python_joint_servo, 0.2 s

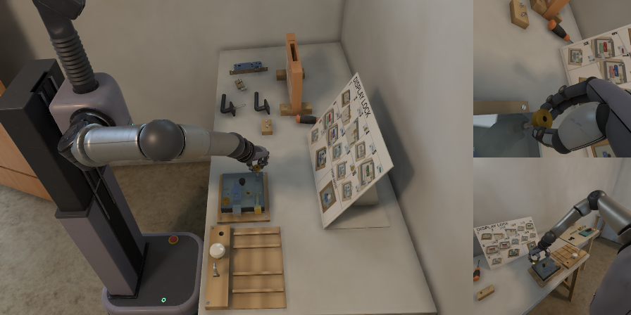R joints 118 26 37 108 63 16 -120, 493 -7 884, 0 0 -100, 72 69 0, 17, tips 12 25 104, 20 56 105, 6 54 105, -8 37 47. Torso joints 779. Base. Camera 525 -853 1778, -8 71 -70, 100 2 -9
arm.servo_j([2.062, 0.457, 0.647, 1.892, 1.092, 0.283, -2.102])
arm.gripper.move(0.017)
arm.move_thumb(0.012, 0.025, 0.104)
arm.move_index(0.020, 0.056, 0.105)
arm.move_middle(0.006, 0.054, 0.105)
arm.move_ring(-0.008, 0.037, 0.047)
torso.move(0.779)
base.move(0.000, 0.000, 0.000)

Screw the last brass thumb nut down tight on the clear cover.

arm.servo_j([2.025, 0.469, 0.663, 1.885, 1.045, 0.296, -2.084])
arm.gripper.move(0.002)
arm.move_thumb(0.014, 0.044, 0.097)
arm.move_index(0.018, 0.044, 0.102)
arm.move_middle(0.005, 0.046, 0.102)
